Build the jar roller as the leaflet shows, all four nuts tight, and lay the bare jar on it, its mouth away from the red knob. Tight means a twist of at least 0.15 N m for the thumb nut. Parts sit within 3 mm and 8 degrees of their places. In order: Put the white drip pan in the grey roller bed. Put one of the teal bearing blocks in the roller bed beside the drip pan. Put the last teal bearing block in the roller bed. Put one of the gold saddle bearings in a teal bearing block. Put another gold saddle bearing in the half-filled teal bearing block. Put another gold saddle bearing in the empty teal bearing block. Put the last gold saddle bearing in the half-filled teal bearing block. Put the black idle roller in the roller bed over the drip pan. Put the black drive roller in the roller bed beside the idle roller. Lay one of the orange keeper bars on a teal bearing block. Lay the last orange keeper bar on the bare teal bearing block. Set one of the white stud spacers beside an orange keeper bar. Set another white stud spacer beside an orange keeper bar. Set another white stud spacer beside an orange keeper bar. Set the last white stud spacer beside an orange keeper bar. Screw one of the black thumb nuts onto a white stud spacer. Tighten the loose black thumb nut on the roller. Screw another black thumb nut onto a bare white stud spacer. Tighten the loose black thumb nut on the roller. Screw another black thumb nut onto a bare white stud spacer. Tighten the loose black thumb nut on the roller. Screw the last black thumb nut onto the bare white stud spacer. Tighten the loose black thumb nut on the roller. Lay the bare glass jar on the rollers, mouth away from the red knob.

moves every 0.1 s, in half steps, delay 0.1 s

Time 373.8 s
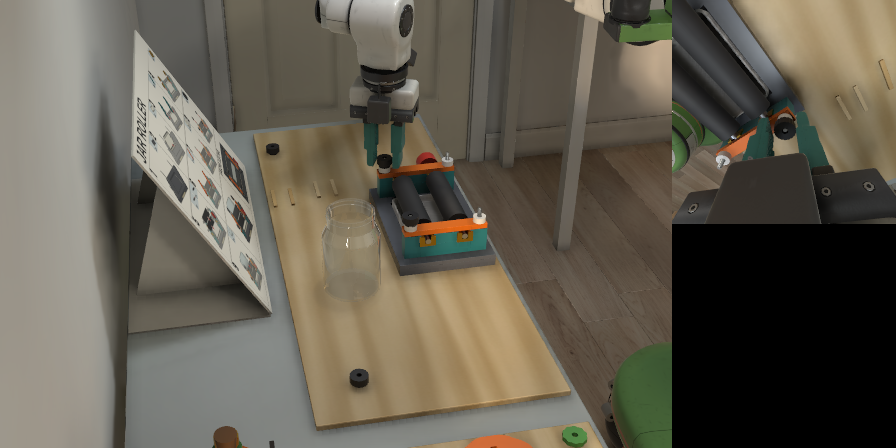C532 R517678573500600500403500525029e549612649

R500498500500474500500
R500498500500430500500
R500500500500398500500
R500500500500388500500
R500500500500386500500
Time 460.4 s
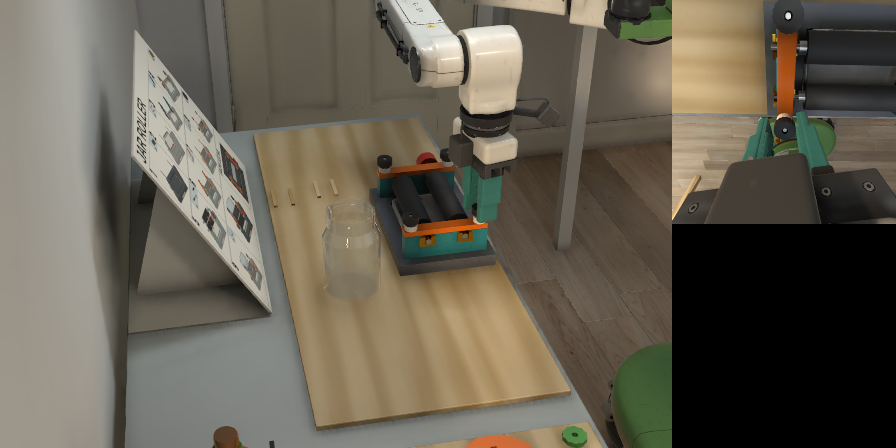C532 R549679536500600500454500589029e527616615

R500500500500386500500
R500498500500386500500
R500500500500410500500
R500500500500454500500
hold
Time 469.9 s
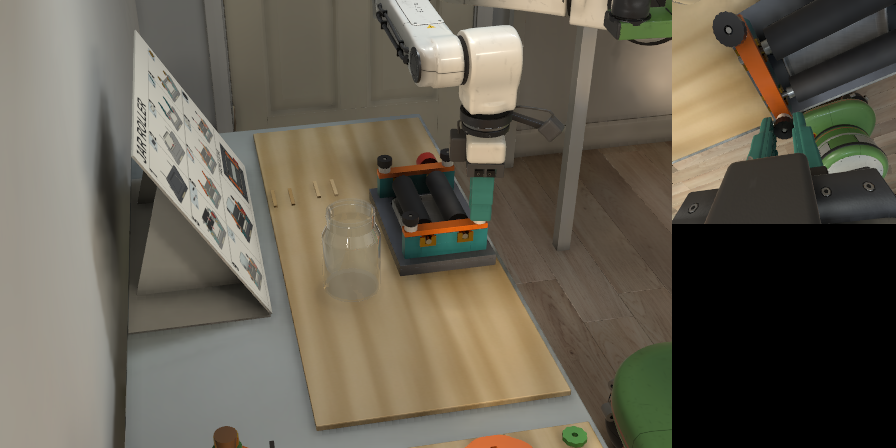C532 R549679536500600500518500598022e527617615

R500500500500614500500
R500500500500614500500e500510500
R500500500500614500500
R500500500500616500500
R500500500500616500500
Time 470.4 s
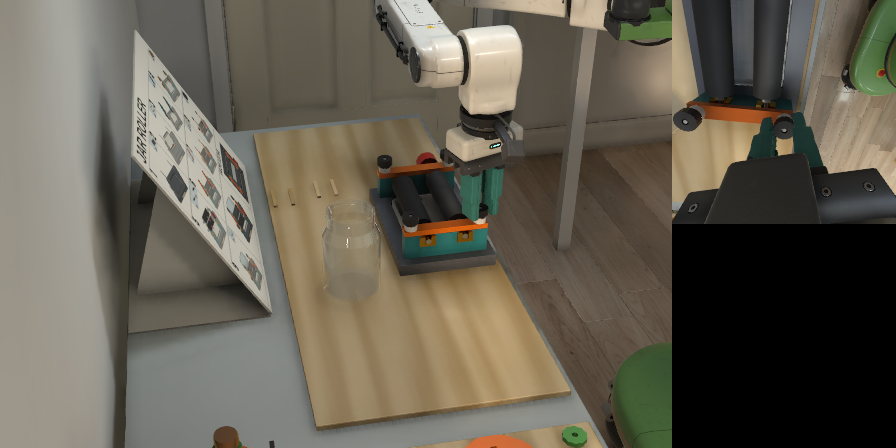C532 R549679536500600500594500535022e527618615

R500500500500614500500
R502500500500614500500
R502500500500614500500
R502500500500610500500
R500500500500592500500e500506502
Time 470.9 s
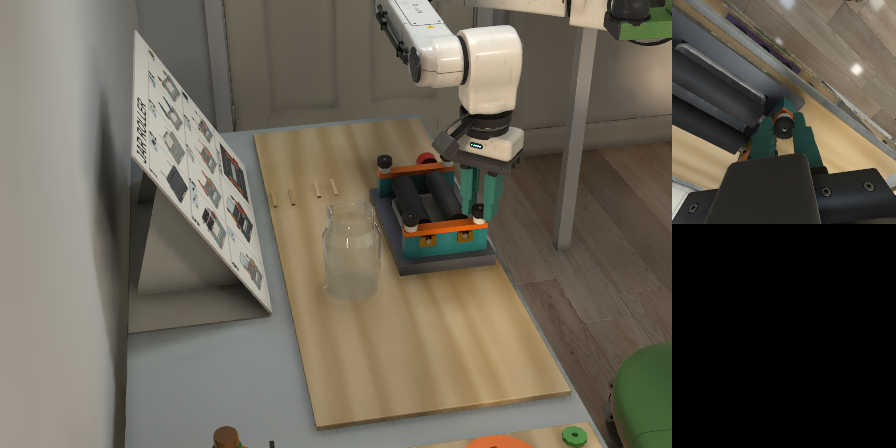C532 R549679536500600500578500438022e527617615

R500500500500570500500
R500500500500560500500
R502500500500558500500
R502500500500556500500
R502500500500554500500
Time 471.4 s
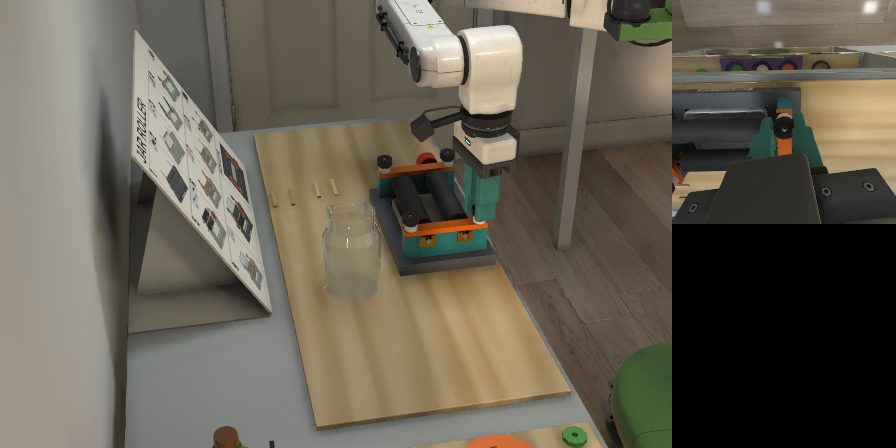C532 R549679536500600500528500404022e527618616

R502500500500542500500
R500500500500500500500
hold
hold
hold
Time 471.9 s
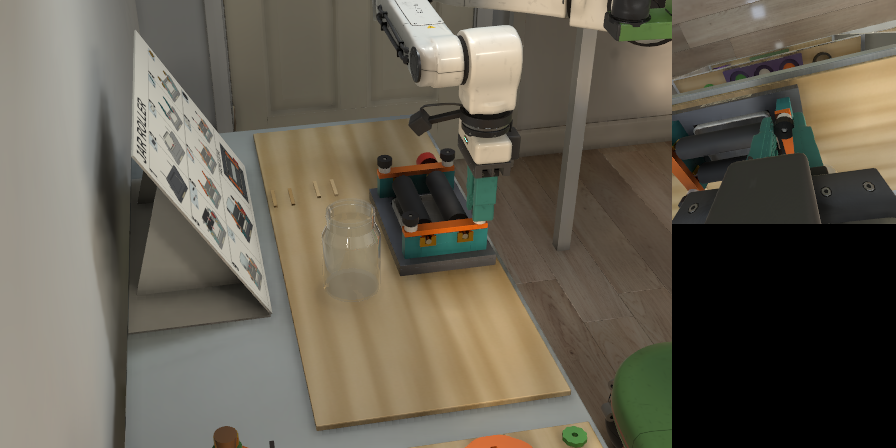C532 R549679536500600500514500401022e527618615

hold
R500500500500500500500
R500500500500508500500
R500500500500518500500
R500500500500526500500
R500500500500526500500
R500500500500520500500
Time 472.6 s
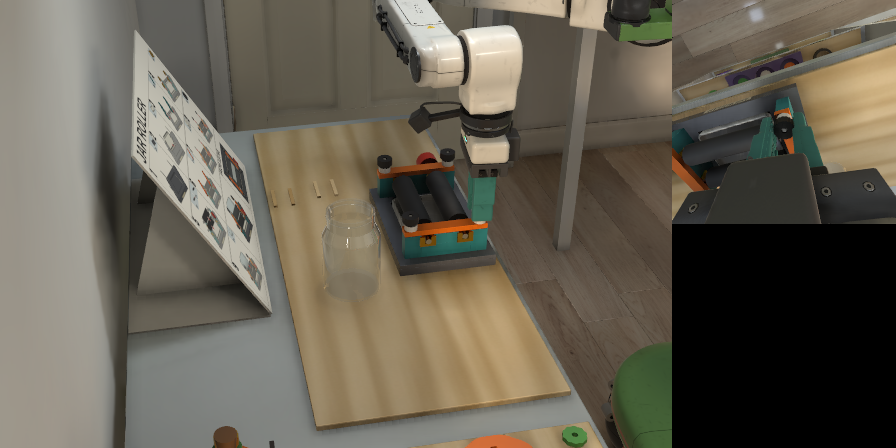C532 R549679536500600500502500400022e527618615

R502500500500514500500
R502500500500512500500
R500500500500510500500
R500500500500510500500
R500500500500510500500
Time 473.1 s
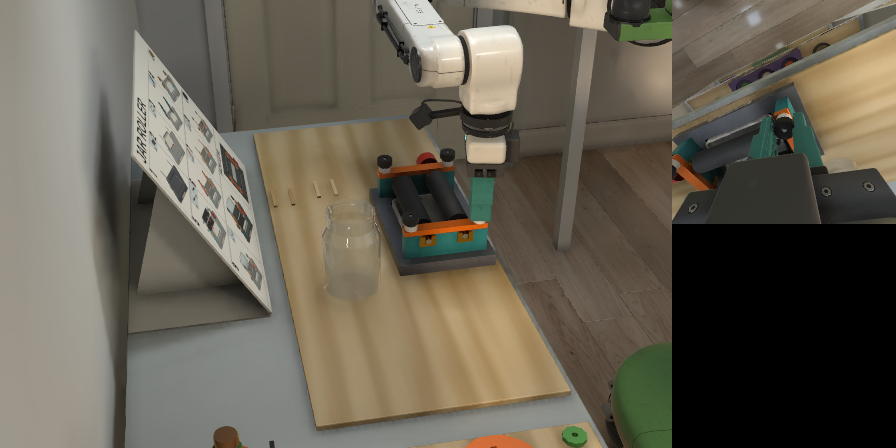C532 R549679536500600500492500400022e527618615

R500500500500516500500
R500500500500522500500
R500500500500526500500
R500500500500526500500
R500500500500524500500
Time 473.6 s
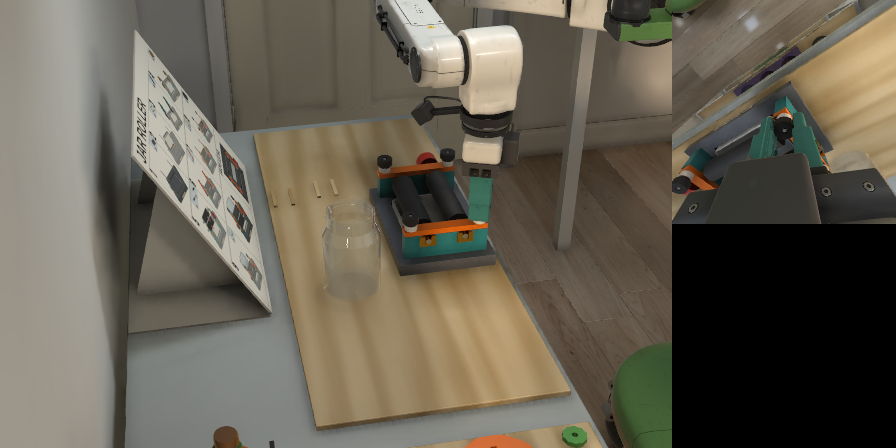C532 R549679536500600500475500403022e527618615

R500500500500522500490
R500500500500516500500
hold
hold
hold
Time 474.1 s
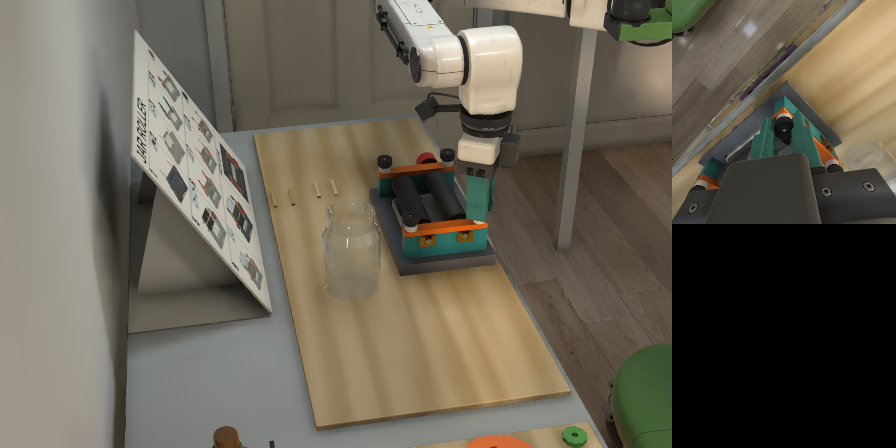C532 R549679536500600500462500407020e527618615

hold
hold
R502500500500506500500
R502500500500514500500
R500500500500520500500
R500500500500500500500
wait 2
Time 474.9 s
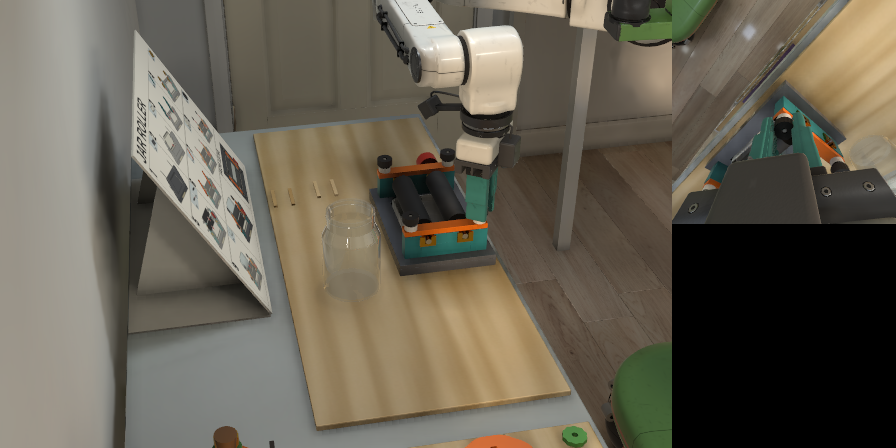C532 R549679536500600500456500410020e527618615

hold
hold
R500500500500498500510
R500500500500498500507
hold
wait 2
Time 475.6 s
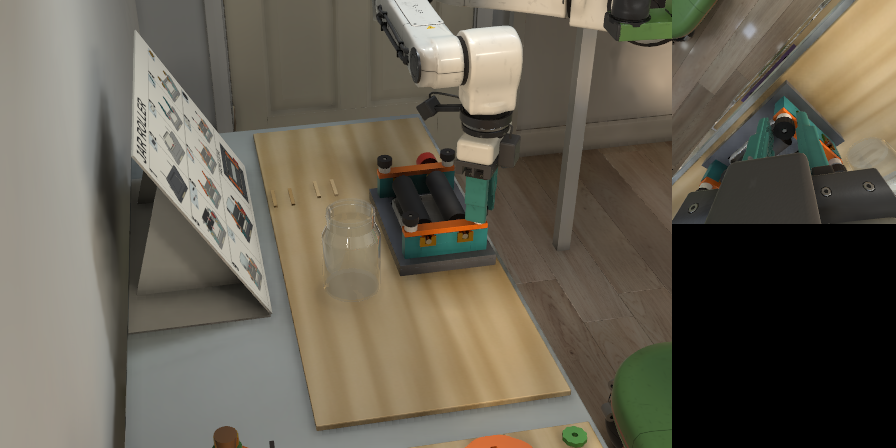C532 R549679536500600500459500409028e527618615

hold
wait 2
R500476500
R494456501500496502505
R477458503503474509500
R459476502505452517512
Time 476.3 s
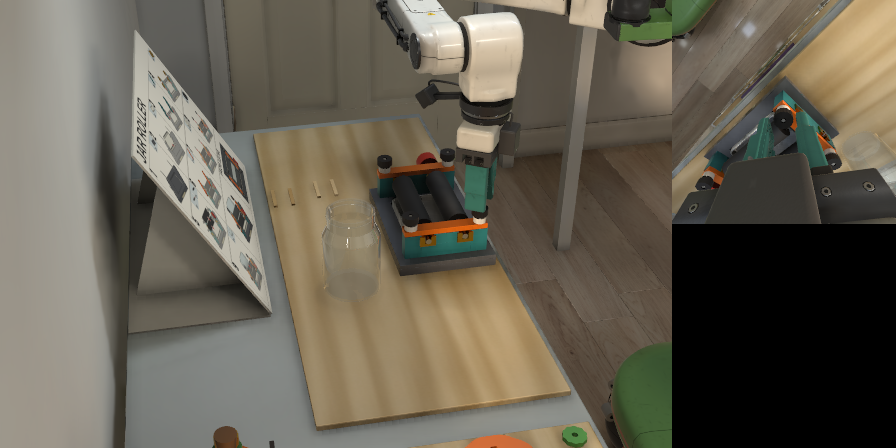C532 R548673536499600500462499408027e527615616

R447484502505440523500
R443486501502436525517
R443486499500436524500
R444486497498434524506
R444486497494434523500
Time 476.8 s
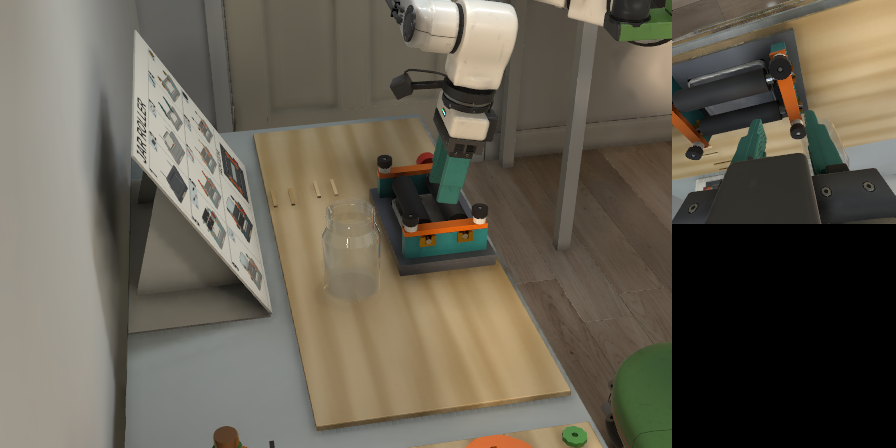C532 R534669536479598496516500401049e529608618

R446486496490436523506
R448484494488436522500
R448484494487436520506
R448484494483434518500
R450486494481434515506
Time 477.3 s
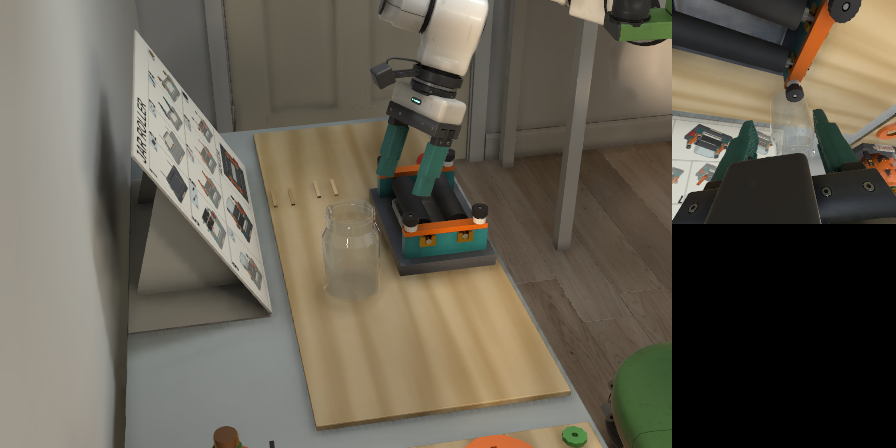C532 R520666535470591472568500427063e536610632

R453484493479436515500
R455484493478436513506
R456484495476434510500
R456484495477434506506e512586502
R458484494475434504500e497586477
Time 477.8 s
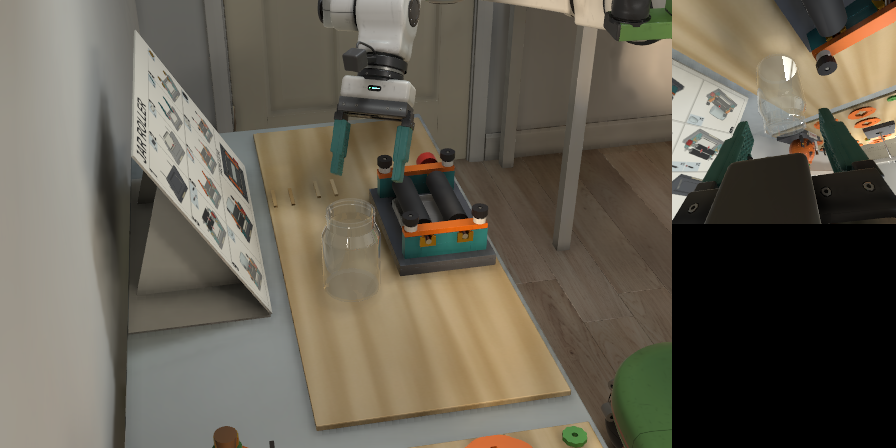C532 R508662533486580441597499477079e545626643

R460486494475434502506e484574459
R464488498476436500500
R468492499476436496506
R474496500477434494500
R480506501479438493500
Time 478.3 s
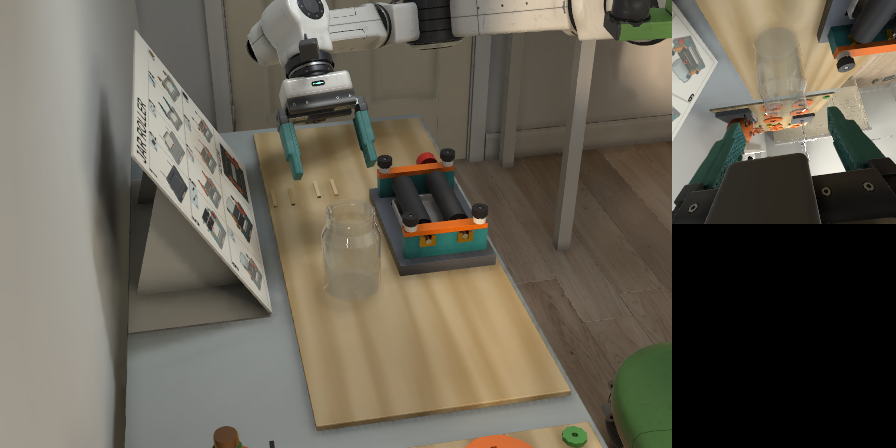C532 R498658533527565429594499534093e540643633

R477530503487456494500
R475552502494478497500
R484556501498492500500
R494546499500498500500
R500526500
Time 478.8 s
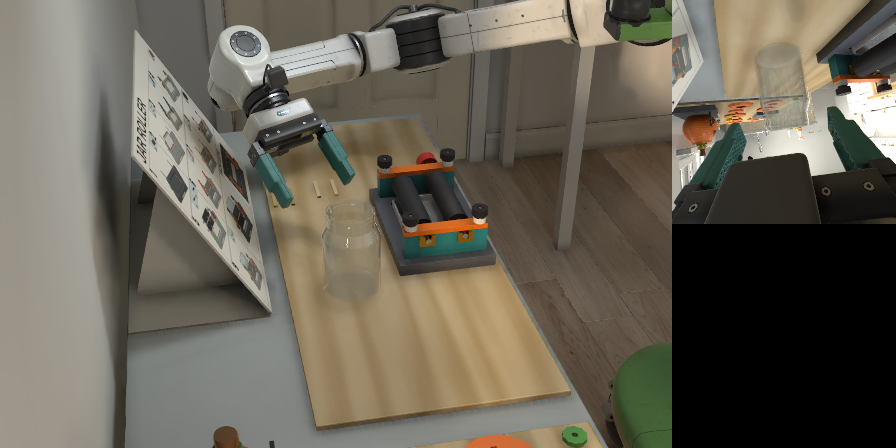C532 R493668533548557433581501559093e533647618

hold
hold
R500500500
hold
R507506491
R520516477
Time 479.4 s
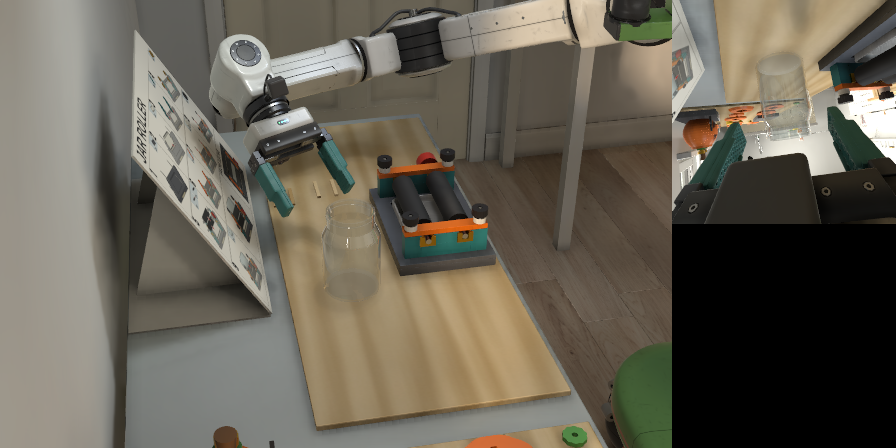C532 R493671533548557433581500558093e533648617

R528524466
R530528462
R529532460
R528532462
R526530466
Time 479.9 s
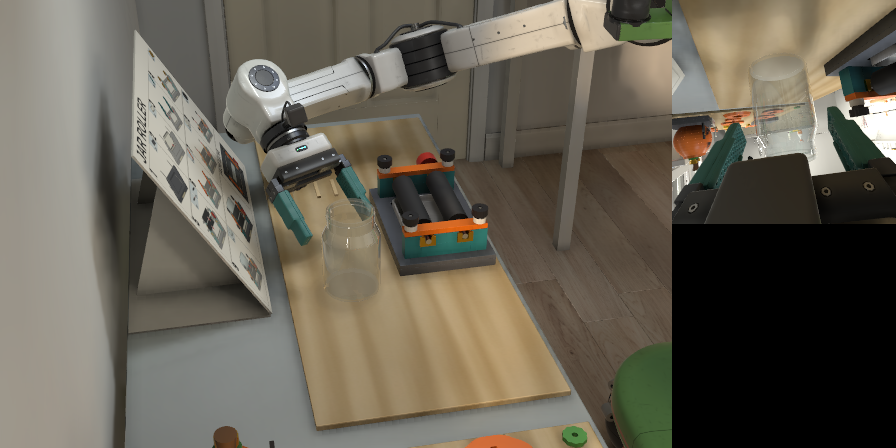C532 R499678524548557433581500558093e535653616

R523526469
R518518476
hold
R502502498
hold
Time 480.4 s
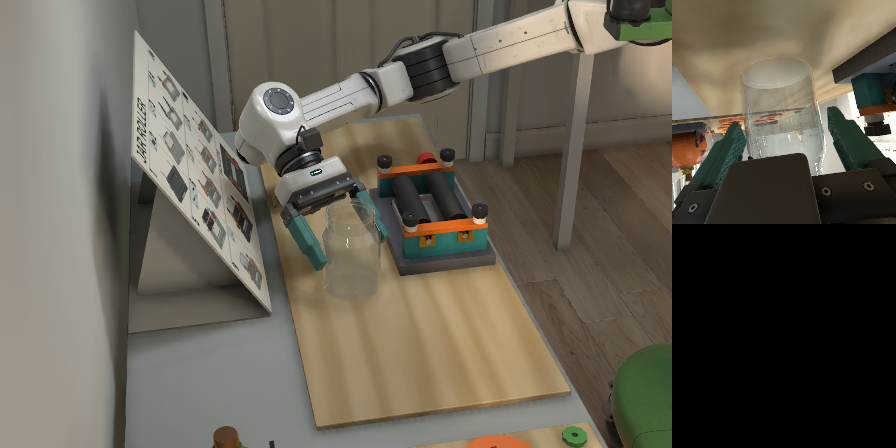C532 R504683518548557433581500558093e536658614

R500500500500500500477
hold
hold
hold
hold
hold
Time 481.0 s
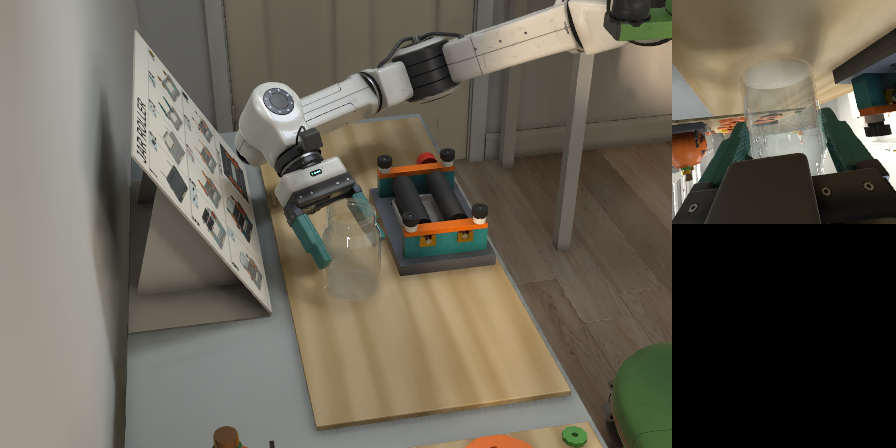C532 R504683518548557433581500558080e536658614

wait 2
R500480500504502503500
R498460502509502505500
R495446503520506513500
R495444505531510521500
R497442508536514526500
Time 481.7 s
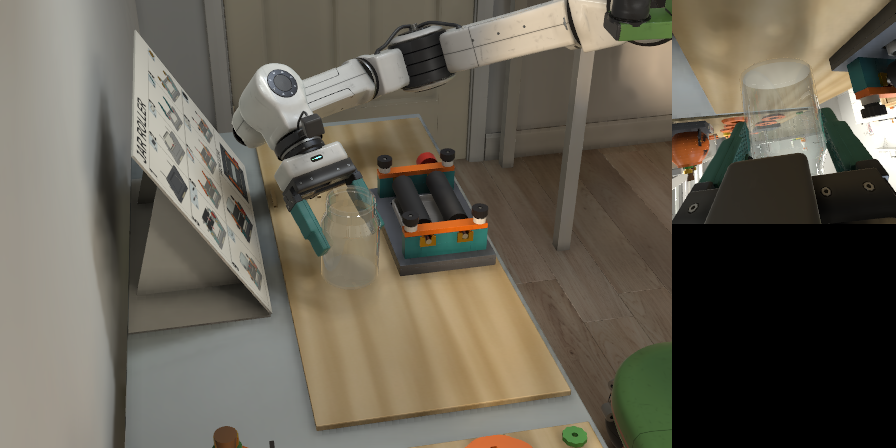C532 R503677519544564437582499557079e533651615

R498444512539514524500
R505454517541514523500
R513462522541514523500
R523474532543512523500
R530482539543512521500
